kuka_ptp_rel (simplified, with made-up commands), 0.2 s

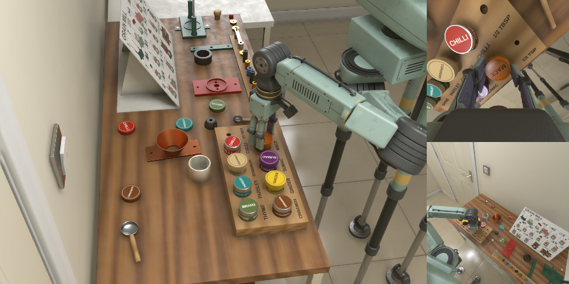R joints -72 109 63 139 -123 -93 -7, 498 -21 928, 0 0 -100, -91 -42 0, 50. Torso joints 589. Base. Camera 999 794 1817, -29 -66 -70, -92 39 1

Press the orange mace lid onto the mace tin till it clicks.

PTP_REL {A1 0.02, A2 -0.18, A3 0.39, A4 0.32, A5 0.41, A6 0.24, A7 -0.16}
GRIP(40.4)
